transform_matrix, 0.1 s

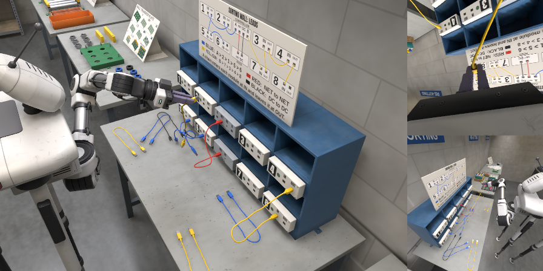R 629 -97 544, 88 -32 -36, 33 94 -1, 11. Base. Camera 175 -976 1173, 39 68 -62, 87 -50 0
matrix: -0.343 0.335 0.878 0.629 0.112 0.942 -0.315 -0.097 -0.933 -0.010 -0.361 0.544; gripper: 0.011
base: 0.000 0.000 0.000

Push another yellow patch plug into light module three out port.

matrix: -0.282 0.277 0.919 0.635 0.076 0.961 -0.266 -0.108 -0.956 -0.005 -0.292 0.582; gripper: 0.000
